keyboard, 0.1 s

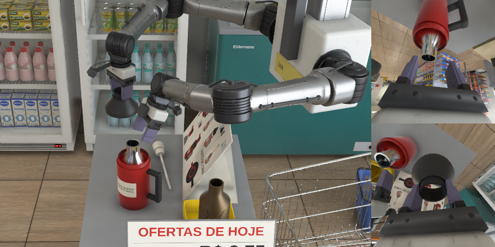R -181 930 1618, 0 100 0, -64 -1 77, 53. L -100 999 1475, -40 90 -20, 45 0 -90, 62. Base. Camera 1281, 2 54 84, 100 -4 0

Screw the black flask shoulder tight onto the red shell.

R> d8 f3 s23 q3 x10 L> d10 f10 s8 e7 j1 x4
